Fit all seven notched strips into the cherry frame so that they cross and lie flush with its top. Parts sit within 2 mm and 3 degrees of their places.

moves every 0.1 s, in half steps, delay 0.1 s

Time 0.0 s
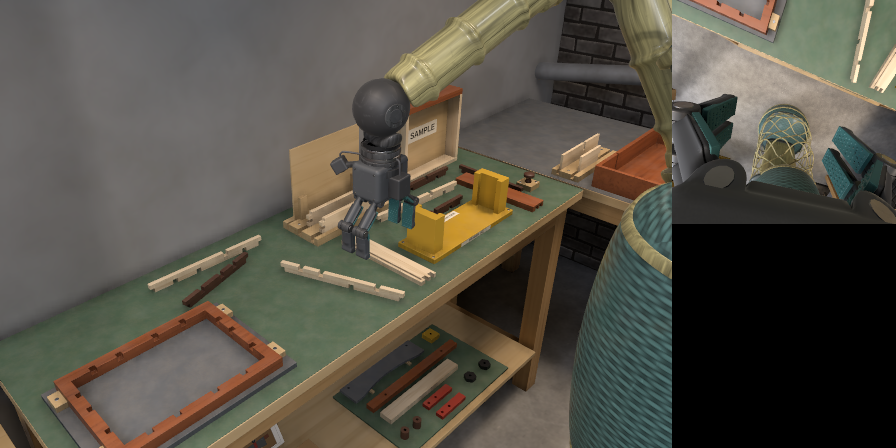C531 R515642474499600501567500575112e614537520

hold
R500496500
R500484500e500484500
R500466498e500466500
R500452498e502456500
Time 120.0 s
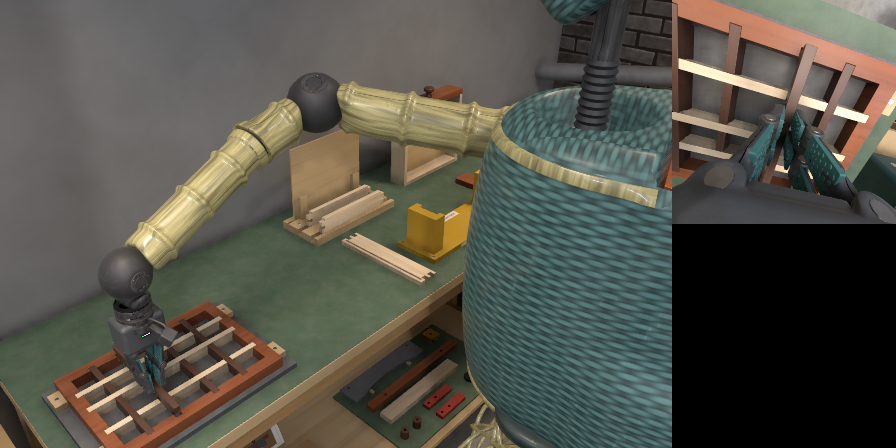C531 R409706462499600501427499431011e488607542

R500506506
R498508506
R496510504
R496508500
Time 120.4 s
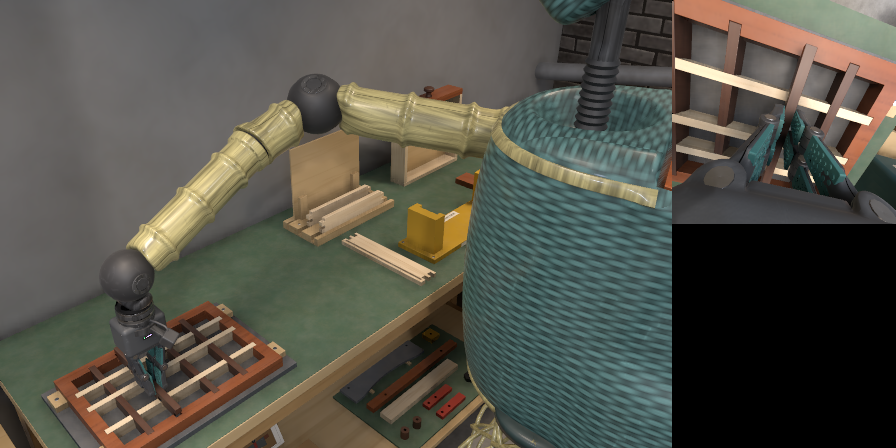C531 R409707462499600500427499431011e488608542

R496506498
R500504498e500508502
R504504498
R504504500
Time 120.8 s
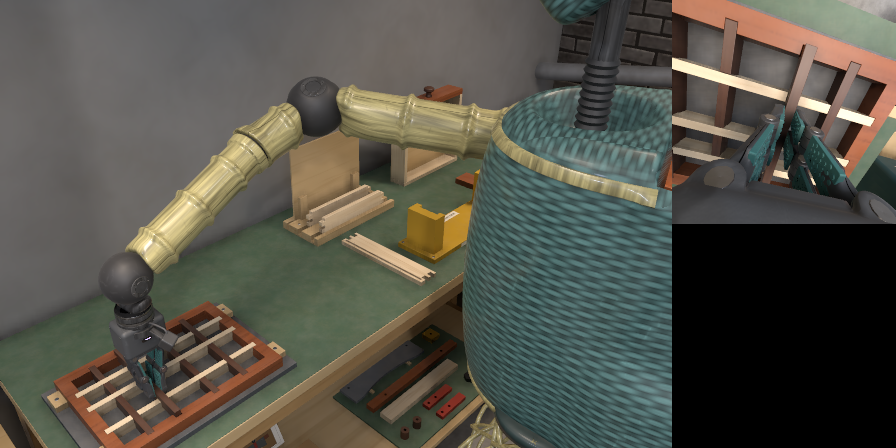C531 R409708462499600500427500431011e488609542

R502504502
R498504502
R496504502
R496504500
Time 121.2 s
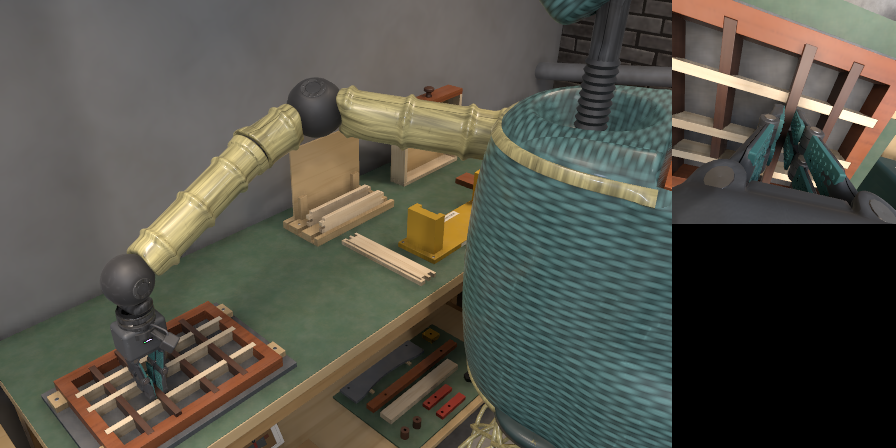C531 R409709462499600500427499431011e488609542

R498504500
R500506500
R500508500
R500510500
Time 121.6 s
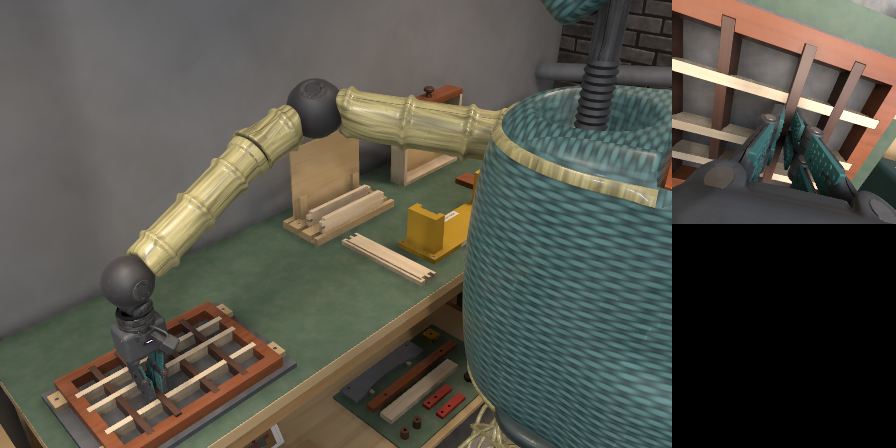C531 R409710462499600500427499431011e488610542

R500508500
hold
R500504500
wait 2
R500502500500500500511
R500500500
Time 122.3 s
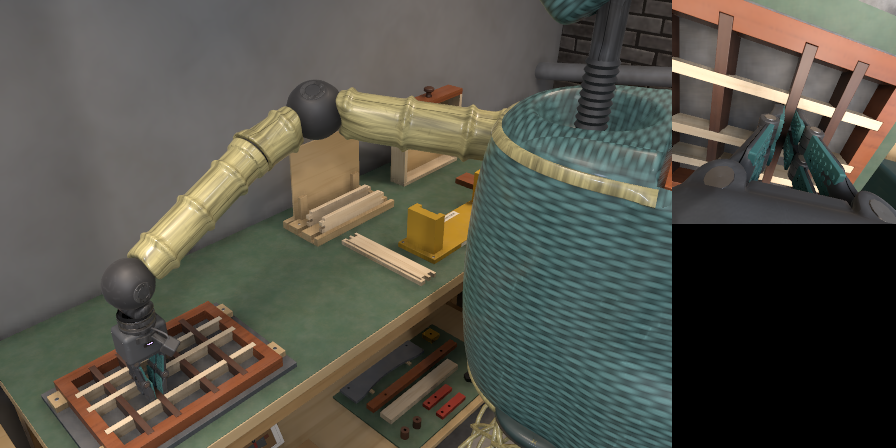C531 R409711462499600500427499431011e488610542

hold
hold
hold
hold
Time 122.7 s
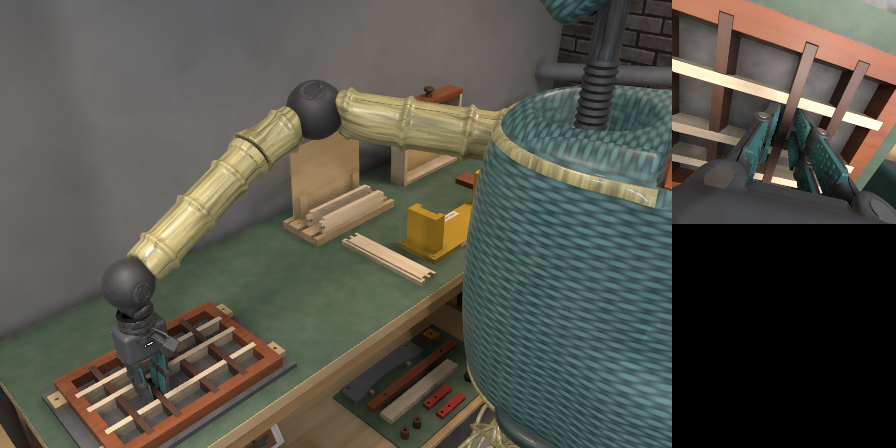C531 R409711462499600500427499431022e488610542

hold
hold
hold
R500500496
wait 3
